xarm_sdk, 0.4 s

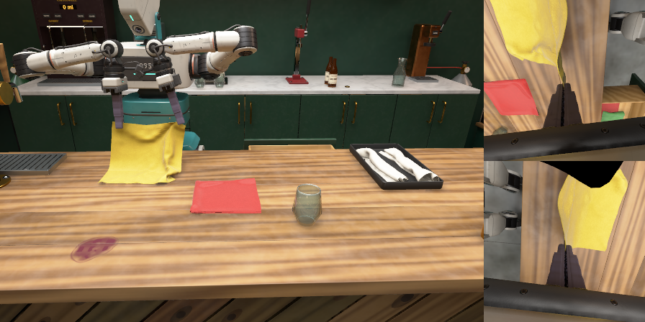R 369 -49 1067, 13 1 -99, 99 6 13, 2. L 352 167 1080, 11 28 -95, -99 -7 -14, 2. Base. Camera 1569 420 1463, -91 -2 -40, -3 100 1
right.set_servo_cartesian([369.5, -49.1, 1066.8, 172.4, 0.0, 93.7])
right.set_gripper_position(13)
left.set_servo_cartesian([351.7, 167.0, 1080.1, -171.8, 15.6, -83.6])
left.set_gripper_position(11)
base.move(0.0, 0.0, 0.0)

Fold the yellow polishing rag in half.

right.set_servo_cartesian([334.8, -51.3, 1043.9, 177.6, 0.2, 93.7])
right.set_gripper_position(3)
left.set_servo_cartesian([319.0, 164.6, 1056.3, -177.6, 15.9, -85.3])
left.set_gripper_position(10)
base.move(-0.1, 0.0, 0.0)
